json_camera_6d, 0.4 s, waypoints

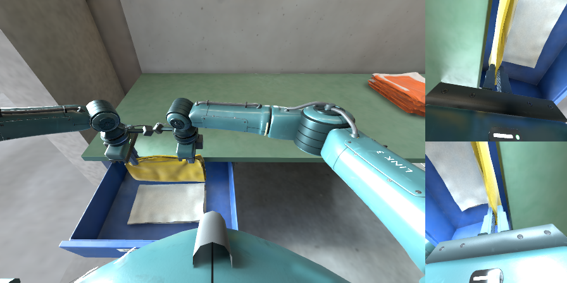R -73 58 571, 1 60 80, 2 -80 60, 7. L -266 63 570, 0 60 80, -1 80 -60, 7. Base. Head 0 45. Camera 1284, 0 -71 -71
{"right": {"position": [-0.073, 0.058, 0.571], "rotation": [-1.000, -0.008, 0.019, 0.017, -0.801, 0.598], "gripper": 0.007}, "left": {"position": [-0.266, 0.063, 0.570], "rotation": [1.000, 0.005, -0.005, -0.008, 0.799, -0.601], "gripper": 0.007}, "base": [0.000, 0.000, 0.000], "head": [-0.001, 0.787]}

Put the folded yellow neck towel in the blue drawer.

{"right": {"position": [-0.073, 0.102, 0.599], "rotation": [-1.000, -0.001, 0.020, 0.012, -0.831, 0.556], "gripper": 0.005}, "left": {"position": [-0.267, 0.107, 0.595], "rotation": [1.000, 0.008, -0.001, -0.007, 0.827, -0.563], "gripper": 0.004}, "base": [0.000, 0.000, 0.000], "head": [-0.001, 0.786]}
